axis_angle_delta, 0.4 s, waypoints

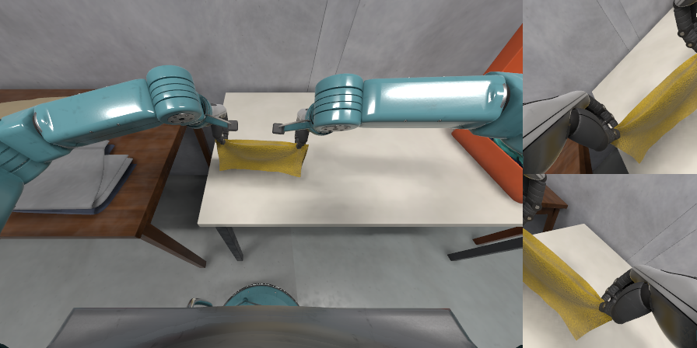R 523 -107 147, 4 0 -100, 100 -8 4, 0, tips 18 43 123, 22 59 125, 5 54 124. L 540 111 148, 3 0 -100, -100 8 -3, 1, tips 17 -42 122, 21 -59 125, 3 -57 124. Base. Head 0 54. Camera 174 0 492, 58 0 -81, 0 -100 0

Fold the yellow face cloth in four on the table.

right position: -1.4 0.1 0.0; rotation: -0.01 -0.01 -1.00 2.3; thumb: 0.3 3.4 -2.1; index: -0.3 -2.9 -1.5; middle: 0.0 -1.1 -0.6
left position: -0.5 -0.1 -0.1; rotation: 0.00 -0.01 -1.00 2.1; gripper: 0.0; thumb: 0.5 -3.4 -2.0; index: -0.2 2.8 -1.4; middle: 0.2 1.2 -0.6
base: 0.0 0.0 0.0
head: -0.1 0.0
